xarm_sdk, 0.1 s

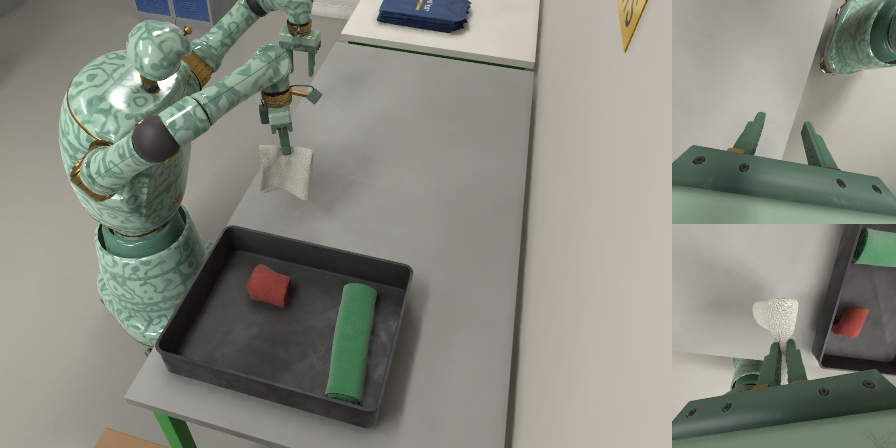R 562 -77 247, 11 -7 -99, 38 -92 11, 9. L 462 333 203, -1 -1 -100, -100 -1 1, 51. Base. Camera 952 -1039 1063, -18 67 -72, 96 27 1
right.set_servo_cartesian([562.1, -77.2, 246.6, 173.6, -4.4, 23.2])
right.set_gripper_position(72)
left.set_servo_cartesian([461.5, 332.6, 202.9, 179.7, -0.3, -89.6])
left.set_gripper_position(395)
base.move(0.0, 0.0, 0.0)

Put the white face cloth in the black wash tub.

right.set_servo_cartesian([581.5, -129.5, 257.1, 171.1, -4.6, 32.8])
right.set_gripper_position(42)
left.set_servo_cartesian([461.6, 332.5, 202.9, 179.7, -0.3, -89.6])
base.move(-0.1, 0.2, 0.0)
